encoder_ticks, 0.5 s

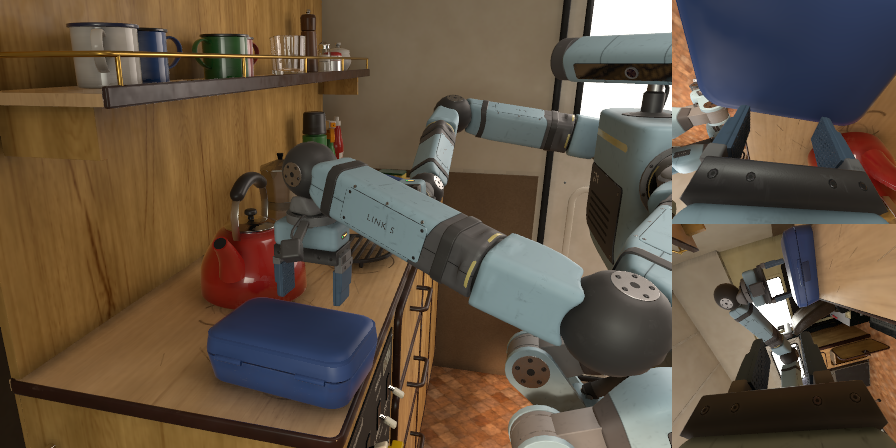R joints 99 5 -108 97 -44 -16 -121, 522 249 934, 18 98 -10, -10 -8 -99, 40. L joints 73 64 -59 92 83 -106 -72, 601 512 900, 0 0 -100, 99 -12 0, 76. Torso joints 97. Camera 381 1182 1212, 25 -92 -29, -96 -27 0
3179,2100,814,3146,1545,1867,668,40,2880,2778,1377,3093,2993,843,1229,76,97

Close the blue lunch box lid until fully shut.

3180,2100,814,3146,1547,1868,668,40,2862,2767,1350,3138,2994,881,1281,94,96
